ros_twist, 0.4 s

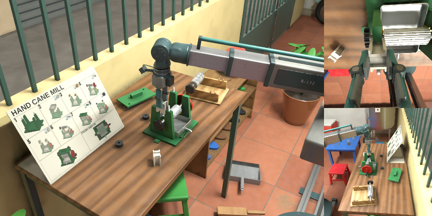R 691 262 176, 0 -1 -100, 0 -100 1, 26. Camera 77 1194 883, 46 -70 -55, -84 -55 0

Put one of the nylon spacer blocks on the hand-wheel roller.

twist: {linear: {x: 0.001, y: 0.001, z: -0.095}, angular: {x: 0.00, y: 0.00, z: 0.00}}
gripper: {position: 0.015}
